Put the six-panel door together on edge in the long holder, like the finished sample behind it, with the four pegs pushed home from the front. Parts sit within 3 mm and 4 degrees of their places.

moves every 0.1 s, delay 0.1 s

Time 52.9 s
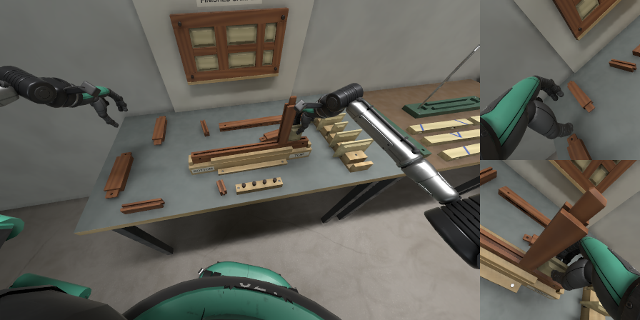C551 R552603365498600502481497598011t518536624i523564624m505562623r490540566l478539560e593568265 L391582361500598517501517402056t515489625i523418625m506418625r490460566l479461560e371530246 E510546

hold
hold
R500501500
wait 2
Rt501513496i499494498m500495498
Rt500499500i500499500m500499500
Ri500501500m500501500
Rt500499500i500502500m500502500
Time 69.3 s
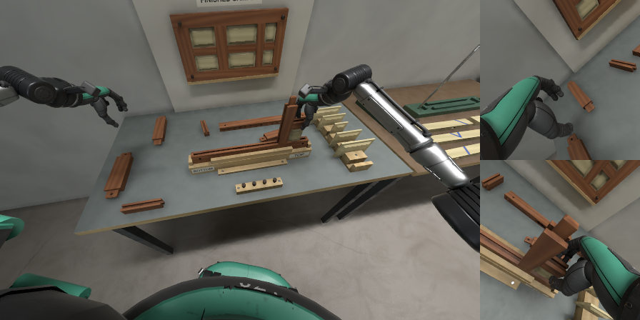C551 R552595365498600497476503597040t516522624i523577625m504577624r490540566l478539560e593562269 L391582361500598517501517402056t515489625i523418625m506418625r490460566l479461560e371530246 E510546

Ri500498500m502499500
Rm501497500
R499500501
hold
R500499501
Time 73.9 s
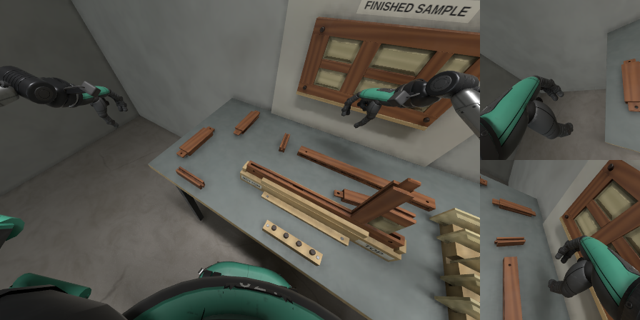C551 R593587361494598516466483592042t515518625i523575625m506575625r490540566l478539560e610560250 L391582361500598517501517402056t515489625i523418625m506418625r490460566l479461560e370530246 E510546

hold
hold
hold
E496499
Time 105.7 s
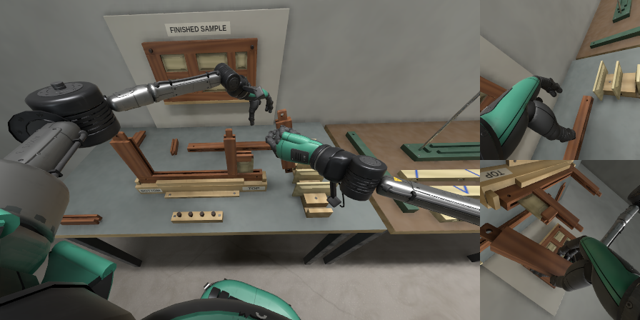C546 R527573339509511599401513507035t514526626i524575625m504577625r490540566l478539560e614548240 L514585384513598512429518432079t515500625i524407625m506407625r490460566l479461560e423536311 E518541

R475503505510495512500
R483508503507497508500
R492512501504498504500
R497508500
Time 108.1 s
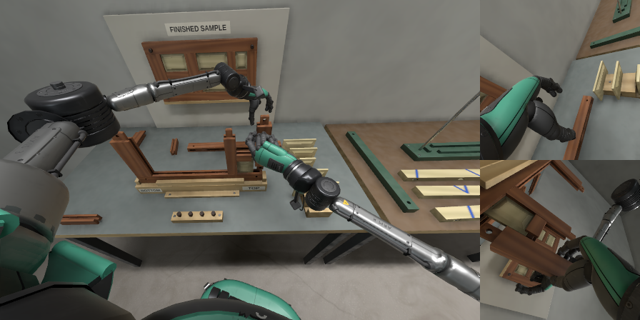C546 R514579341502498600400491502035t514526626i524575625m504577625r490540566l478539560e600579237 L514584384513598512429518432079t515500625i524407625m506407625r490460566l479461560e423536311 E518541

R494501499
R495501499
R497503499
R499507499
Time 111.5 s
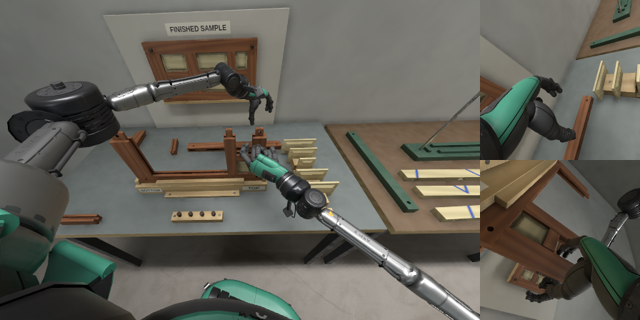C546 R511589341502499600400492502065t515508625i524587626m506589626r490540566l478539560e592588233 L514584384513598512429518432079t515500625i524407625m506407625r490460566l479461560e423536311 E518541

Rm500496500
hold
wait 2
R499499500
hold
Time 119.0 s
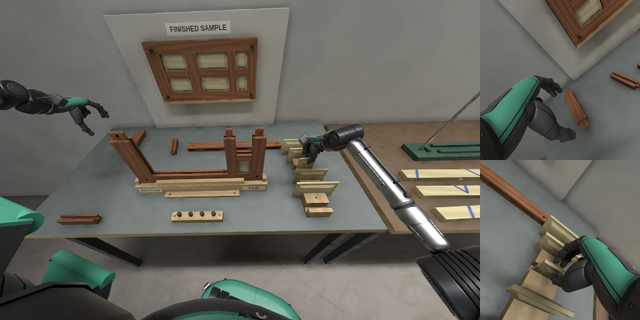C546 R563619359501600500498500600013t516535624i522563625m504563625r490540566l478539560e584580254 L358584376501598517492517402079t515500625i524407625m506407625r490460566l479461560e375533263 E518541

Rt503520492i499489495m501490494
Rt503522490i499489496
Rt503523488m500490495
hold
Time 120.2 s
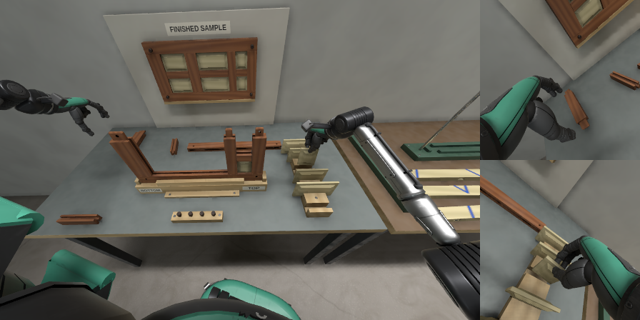C546 R561604358501600500498500600002t518543622i522561624m504558623r490540566l478539560e585576256 L358584376501598517492517402079t515500625i524407625m506407625r490460566l479461560e375533263 E518541

R479451493
R478450493501499500500
R478450494
R478450494e494478517
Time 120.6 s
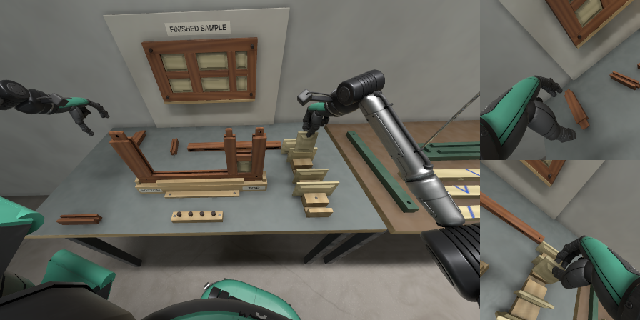C546 R553583356501600501498499600002t518543622i522561624m504558623r490540566l478539560e584570261 L358584376501598517492517402079t515500625i524407625m506407625r490460566l479461560e375533263 E518541

R477450493
R475451493500500501500e494472516
R473453492501500501500e500464514
R469457491e503458512
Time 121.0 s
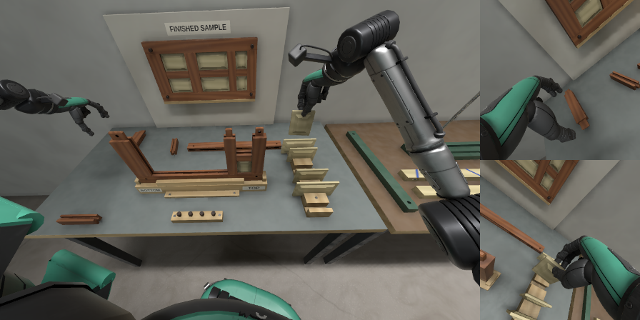C546 R543561353500600502498498600002t518543622i522561624m504558623r490540566l478539560e581560269 L358584376501598517492517402079t515500625i524407625m506407625r490460566l479461560e375533263 E518541

R465461490501499500500e500456511
R460467489501499501500e497457509
R455474487501500501500e492461508
R451485486502500501500e490465506
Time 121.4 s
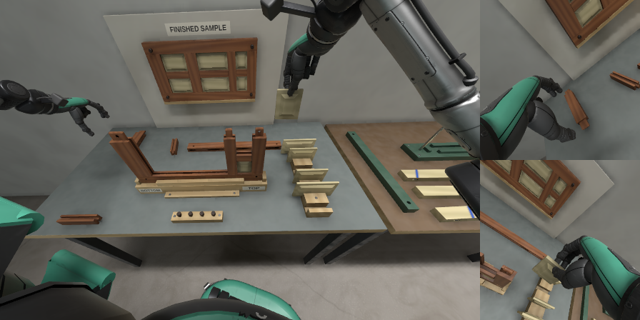C546 R527544349499600503497496600002t518543622i522561624m504558623r490540566l478539560e581541274 L358584376501598517492517402079t515500625i524407625m506407625r490460566l479461560e375533263 E518541

R449493487e483474507
R453502488501499501500e480488507
R460510489501499501500
R475512493
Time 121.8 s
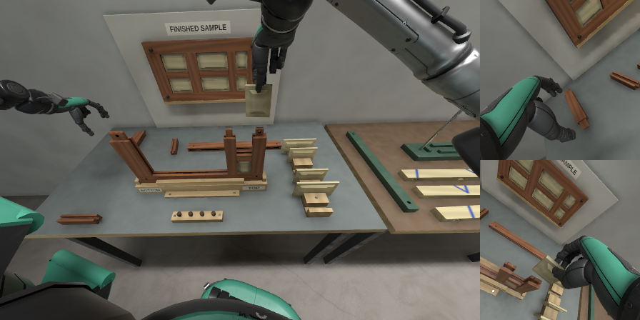C546 R506541344499600505497494600002t518543622i522561624m504558623r490540566l478539560e574530277 L358584376501598517492517402079t515500625i524407625m506407625r490460566l479461560e375533264 E518541

R489513497
R498507499
R500502499
hold
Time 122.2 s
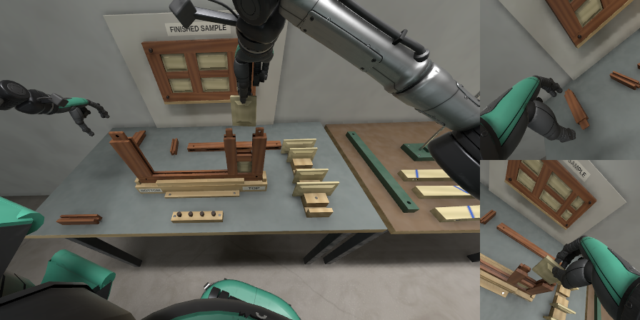C546 R499546342498600506497494600002t518543622i522561624m504558623r490540566l478539560e571532278 L358584376501598517492517402079t515500625i524407625m506407625r490460566l479461560e375533263 E518541

hold
R500500501501498500500
R501500502501496501500
R501501502502493501500
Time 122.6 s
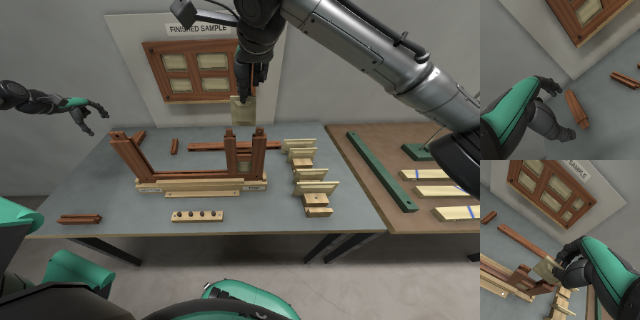C546 R499546342498600507495493600002t518543622i522561624m504558623r490540566l478539560e571532278 L358584376501598517492517402079t515500625i524407625m506407625r490460566l479461560e375533263 E518541

R501501502502491501500
R501501502502492501500
R500500501501495501500
R500501501
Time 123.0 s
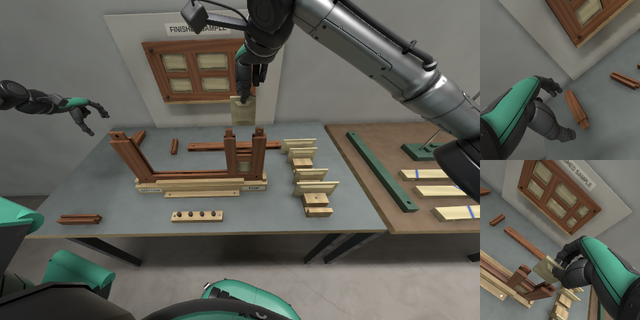C546 R499546343495599509484490598002t518543622i522561624m504558623r490540566l478539560e574535277 L358584376501598517492517402079t515500625i524407625m506407625r490460566l479461560e375533263 E518541

R500501500500499500500
hold
R500501499
R500505500
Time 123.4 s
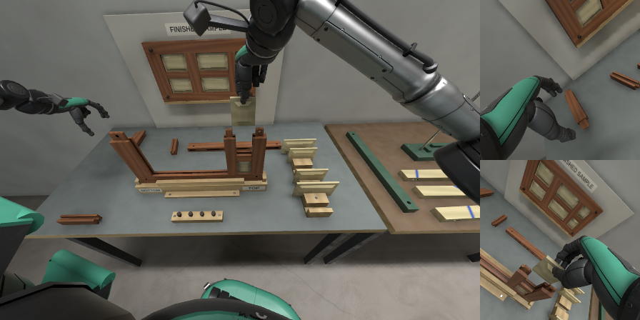C546 R499547343495599509482490598002t518543622i522561624m504558623r490540566l478539560e574535277 L358584376501598517492517402079t515500625i524407625m506407625r490460566l479461560e375533263 E518541

R500509500
R500512500
R500514500
R501516500
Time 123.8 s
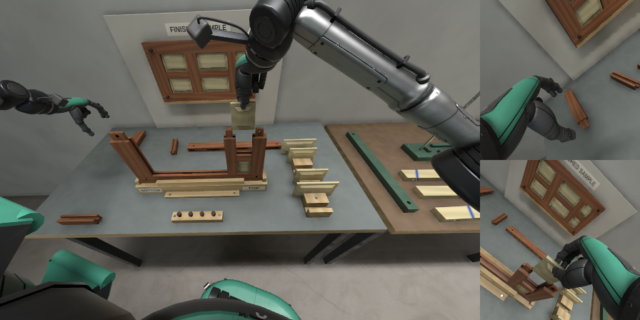C546 R499551343495599509482490598002t518543622i522561624m504558623r490540566l478539560e575537276 L358584376501598517492517402079t515500625i524407625m506407625r490460566l479461560e375533263 E518541

R501516500
R500513500
R500510500
R500505500
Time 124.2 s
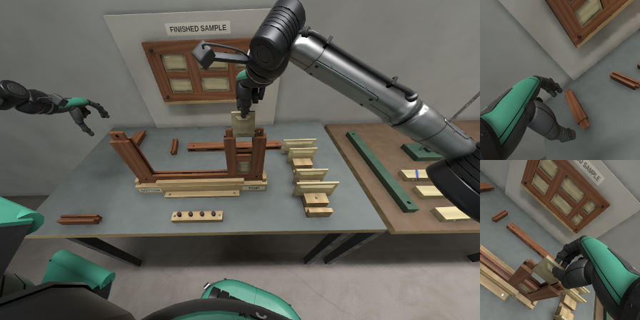C546 R499558343495599509482490598002t518543622i522561624m504558623r490540566l478539560e576541276 L358584376501598517492517402079t515500625i524407625m506407625r490460566l479461560e375533263 E518541

hold
hold
R500505500
R500510500
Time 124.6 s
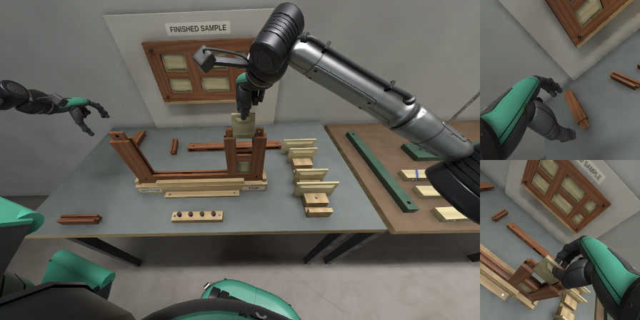C546 R499559343495599509482490598002t518543622i522561624m504558623r490540566l478539560e576542276 L358584376501598517492517402079t515500625i524407625m506407625r490460566l479461560e375533263 E518541

R501518500e505507497
R500524499e505509497
R500525499
R500523500
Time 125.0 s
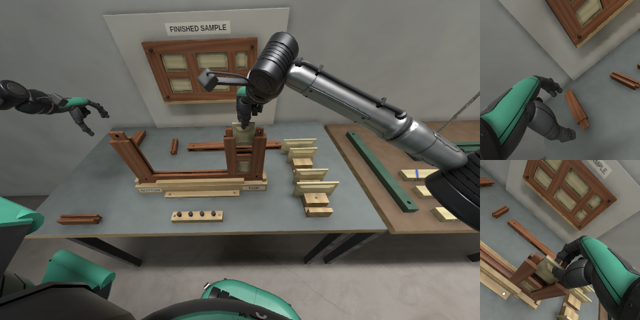C546 R499567343495599509482490598002t519543622i522561624m504558623r490540566l478539560e577545275 L358584376501598517492517402079t515500625i524407625m506407625r490460566l479461560e375533263 E518541

R500518500
R500514500
R500510500
R500507500
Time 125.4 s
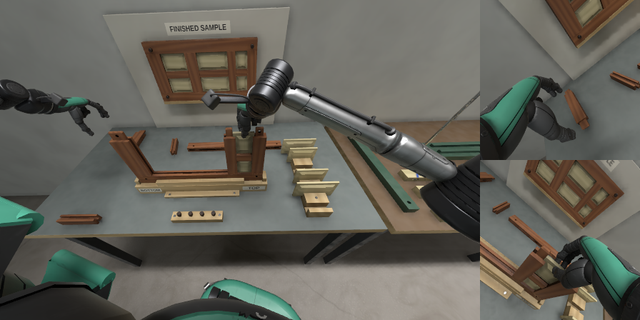C546 R499575343495599509482490598002t519543622i522561624m504558623r490540566l478539560e578549274 L358584376501598517492517402079t515500625i524407625m506407625r490460566l479461560e375533263 E518541

R500504500
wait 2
Rt501511495i499494498m500495498
Rt500499500i500499500m500499500
Ri500501500m500501500
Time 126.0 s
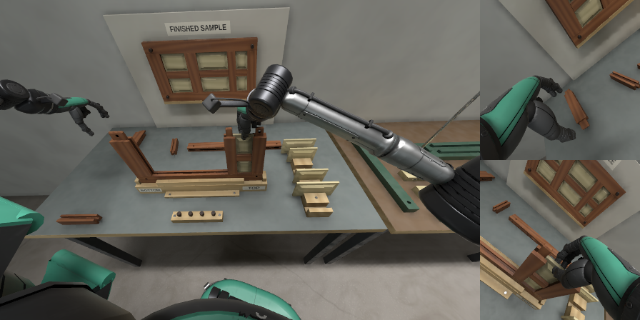C546 R499576343495599509482490598003t519542622i522561624m504558623r490540566l478539560e578550273 L358584376501598517492517402079t515500625i524407625m506407625r490460566l479461560e375533263 E518541

R500501501t500499500i500502500m500502500
R500500502t500499500i500502500m500503500
R500500502t500498500i500503500m500503500
R500499502t498488501i501507500m500507501
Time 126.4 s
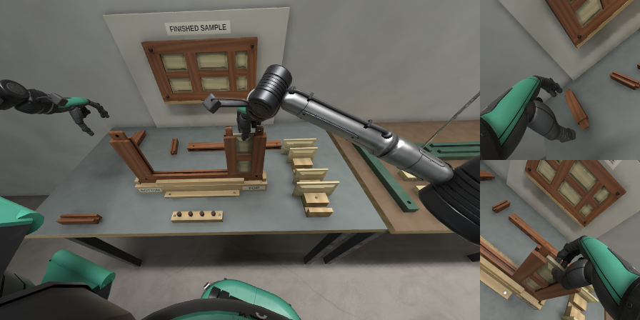C546 R499576344495599509482490598008t519540622i522564625m504561623r490540566l478539560e578550273 L358584376501598517492517402079t515500625i524407625m506407625r490460566l479461560e375533263 E518541

R500498501t498488502i501506501m501506502
R500492501t497490502i501503501
R501486500t498495501i501499501m502501501
R507476502t499497500m501501500
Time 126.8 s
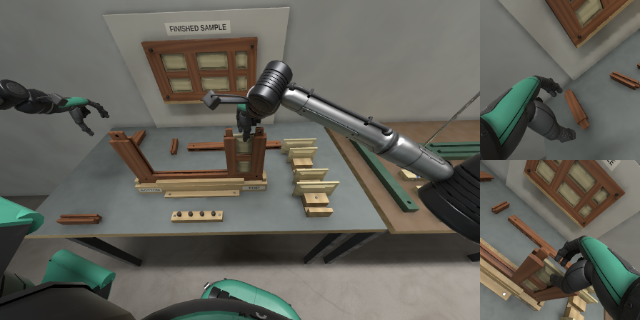C546 R499574344495599509482490598026t516528624i523570625m505567625r490540566l478539560e577549274 L358584376501598517492517402079t515500625i524407625m506407625r490460566l479461560e375533263 E518541

R515468504501500500500i500499500
R530472509e516486495
R542481513501500500500e523490490
R549486516502500500500
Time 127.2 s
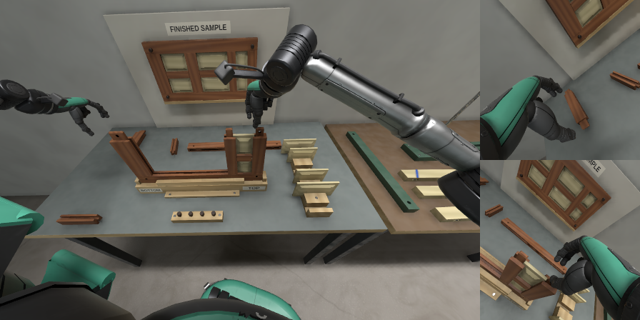C546 R509563347495599510482489598028t515526624i523568626m506568625r490540566l478539560e581545273 L358584376501598517492517402079t515500625i524407625m506407625r490460566l479461560e375534263 E518541

R550488516
R549489516502500500500
R548489516502500499500
R549488517502500499500
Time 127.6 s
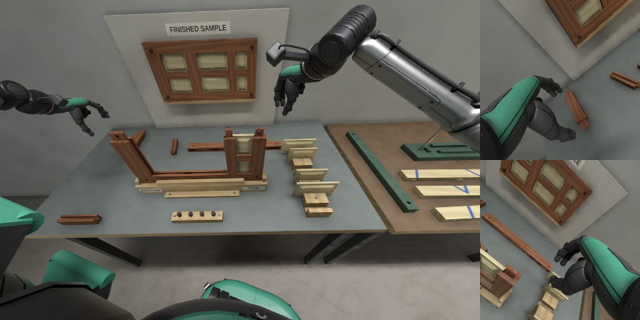C546 R527559354495599513482487597028t515526624i523568626m506568625r490540566l478539560e591543268 L358584376501598517492517402079t515500625i524407625m506407625r490460566l479461560e375534264 E518541

R549488518
R549488518502500500500
R548488517e509492494
R545489516502500499500e507491496
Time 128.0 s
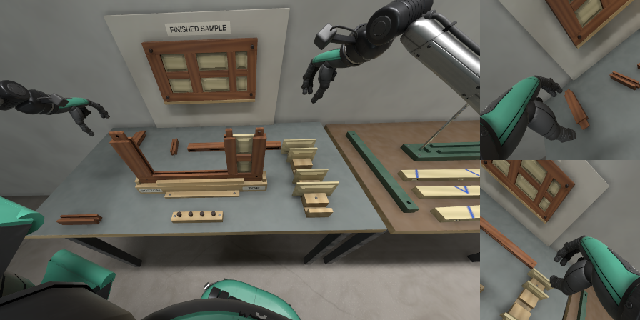C546 R551553363496599515482484597028t515526624i523568626m506568625r490540566l478539560e596542264 L358584376501598517492517402079t515500625i524407625m506407625r490460566l479461560e375533263 E518541

R540490514e504492497
R529492511
R518495507501500500500
R508499503
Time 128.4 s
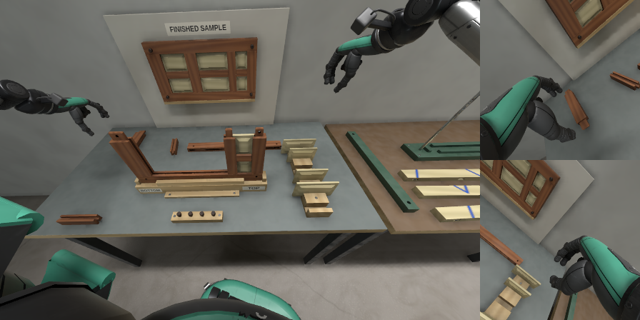C546 R566549368496599516482483597028t515526624i523568626m506568625r490540566l478539560e597538263 L358584376501598517492517402079t515500625i524407625m506407625r490460566l479461560e375533263 E518541

hold
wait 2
B500502500
B500506500
B499512500
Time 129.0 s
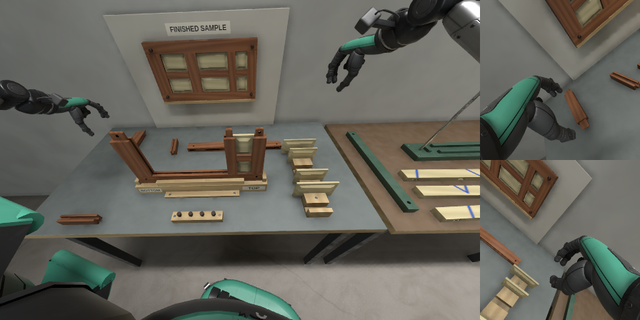C546 R568549369497598517482483597028t515526624i523568626m506568625r490540566l478539560e597538263 L358584376501598517492517402079t515500625i524407625m506407625r490460566l479461560e375533264 E518541

B498518500
B498524500
B498530501
B497535501
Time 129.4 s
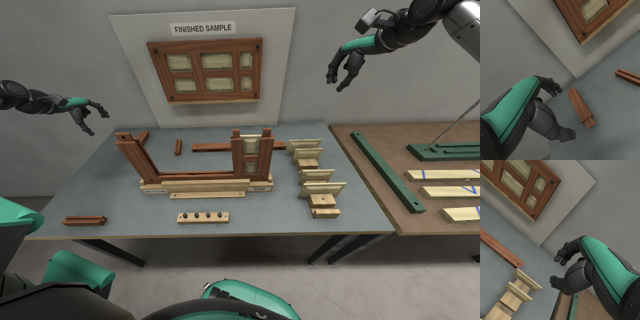C546 R567549369496598517482483597028t515526624i523568626m506568625r490540566l478539560e596538264 L358584376501598517492517402079t515500625i524407625m506407625r490460566l479461560e373533264 E518541

B496540501
B496544500
B496547500
B496549501
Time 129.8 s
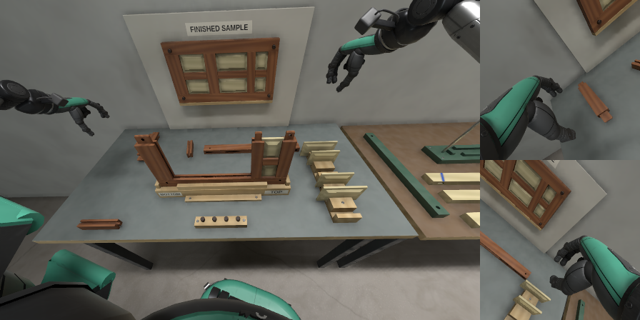C546 R567549369496598517482483597028t515526624i523568626m506568625r490540566l478539560e597538263 L358584376501598517492517402079t515500625i524407625m506407625r490460566l479461560e375533264 E518541

B496552501
B496553501
B495554500
B495553501
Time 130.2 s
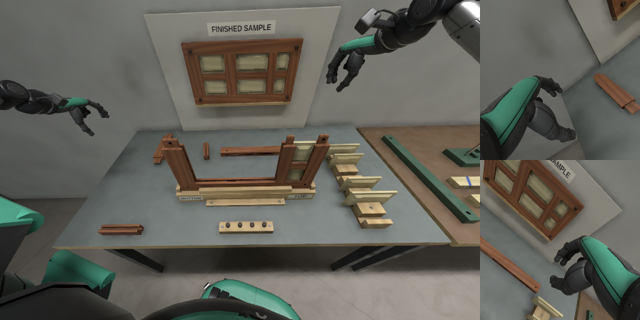C546 R567549369497598517482483597028t515526624i523568626m506568625r490540566l478539560e597538263 L358584376501598517492517402079t515500625i524407625m506407625r490460566l479461560e375533263 E518541

B496552501
B496550501
B496548500
B496545500
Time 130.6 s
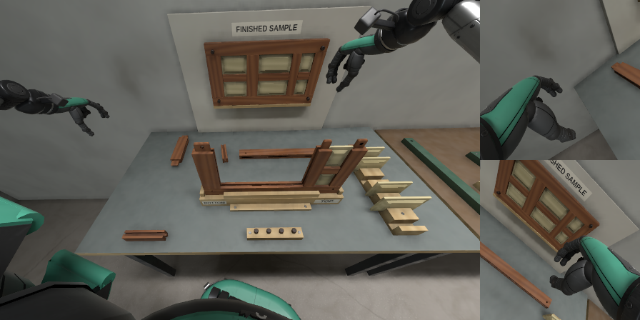C546 R568549369497598517481483597028t515526624i523568626m506568625r490540566l478539560e598538263 L358584376501598517492517402079t515500625i524407625m506407625r490460566l479461560e375533263 E518541

R501499499 B496541501
B497536501
B498531500
B498526500
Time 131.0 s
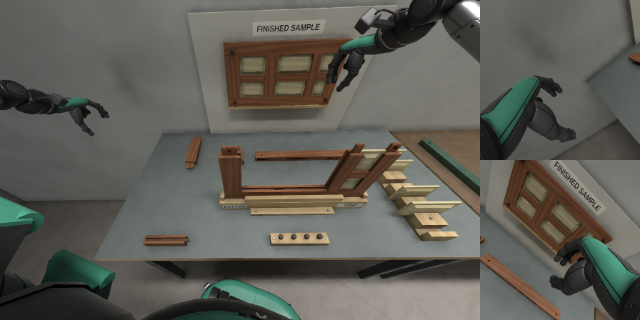C546 R568549369497598517481483597028t515526624i523568626m506568625r490540566l478539560e598538263 L358584376501598517492517402079t515500625i524407625m506407625r490460566l479461560e376533263 E518541

B498520500
B499514500
B499508500
hold
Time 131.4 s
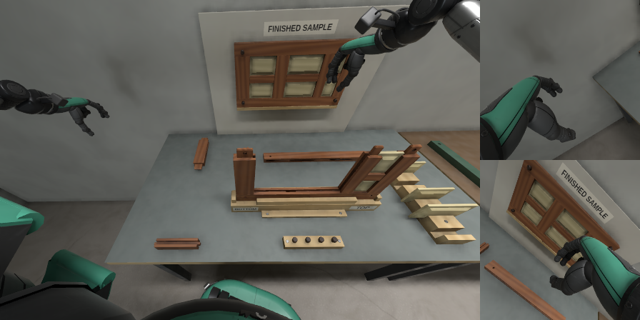C546 R568549369497599517481483597028t515526624i523568626m506568625r490540566l478539560e598538263 L358584376501598517492517402079t515500625i524407625m506407625r490460566l479461560e375533263 E518541

hold
hold
hold
hold
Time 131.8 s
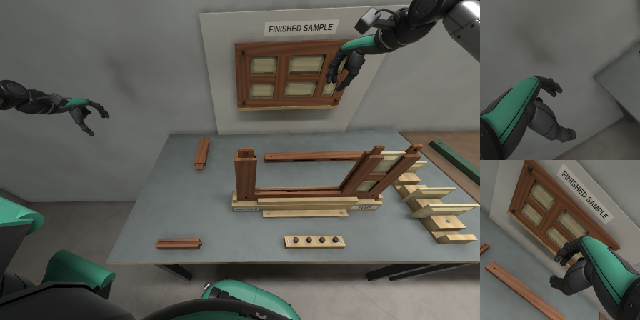C546 R568549369497598517482483597028t515526624i523568626m506568625r490540566l478539560e597538263 L358584376501598517492517402079t515500625i524407625m506407625r490460566l479461560e375533264 E518541

hold
hold
hold
L506503502498499499500t500499500i500502500m501502500
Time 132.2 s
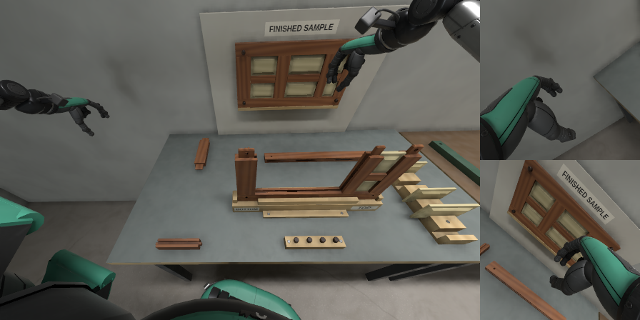C546 R568549369497598517482483597028t515526624i523568626m506568625r490540566l478539560e598538263 L358584376501598517492517402079t515500625i524407625m506407625r490460566l479461560e375533263 E518541

L512508505496497498500t500498500
L521515510494494497500t500492501i500504501m500504500r500500498l500500498
L530520514491491495500t500500499i500501500m500501500r500501500l501500500
L537523515489489494500t500495500i500503500m500503500r500500499l500500499
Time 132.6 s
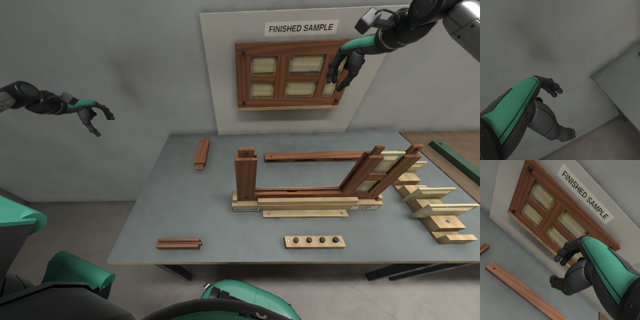C546 R568549369497598517482483597028t515526624i523568626m506568625r490540566l478539560e598538263 L363588378503599512497512401074t515497625i524409626m506409625r490460566l479461559e376534267 E518541

L538522515488487494500t500502499i500499499m500499500r500500501l500500501
L537519513488486495500i500498500
L534514509489485495500
L528504503491484496500t500501500
